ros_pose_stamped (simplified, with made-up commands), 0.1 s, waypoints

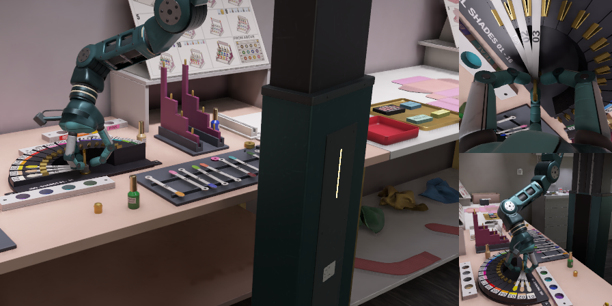R 402 140 24, -3 -3 -100, 31 -95 2, 20, tips 0 -18 137, 16 9 137, -16 9 136. Base. Camera -716 1043 564, 58 -75 -33, -78 -62 4
pose: {position: {x: 0.4018, y: 0.1397, z: 0.0238}, orientation: {x: 0.987, y: 0.159, z: -0.015, w: 0.013}}
gripper: {position: 0.0198}
thumb: {thumb_x: 0.0000, thumb_y: -0.0182, thumb_z: 0.1367}
index: {index_x: 0.0158, index_y: 0.0091, index_z: 0.1366}
middle: {middle_x: -0.0157, middle_y: 0.0091, middle_z: 0.1362}
base: {forward: 0.0000, left: 0.0000, turn_left: 0.000}

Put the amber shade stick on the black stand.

pose: {position: {x: 0.4016, y: 0.1393, z: 0.0377}, orientation: {x: 0.987, y: 0.157, z: -0.012, w: 0.010}}
gripper: {position: 0.0200}
thumb: {thumb_x: 0.0000, thumb_y: -0.0181, thumb_z: 0.1368}
index: {index_x: 0.0161, index_y: 0.0090, index_z: 0.1365}
middle: {middle_x: -0.0155, middle_y: 0.0097, middle_z: 0.1362}
base: {forward: 0.0008, left: 0.0000, turn_left: 0.000}
